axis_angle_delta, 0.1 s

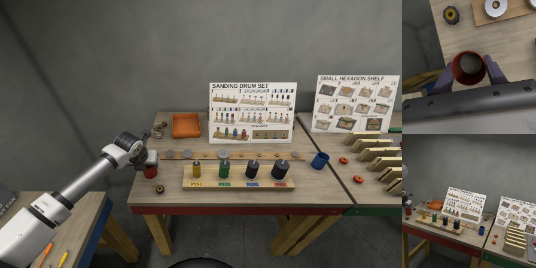R 717 218 55, 39 0 -92, 0 -100 0, 55. Base. Head 0 41. Camera 254 0 634, 75 0 -66, 0 -100 0

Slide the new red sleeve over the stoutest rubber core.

position: 0.0 0.0 0.2; gripper: 5.3
base: 0.0 0.0 0.0
head: -0.1 0.0
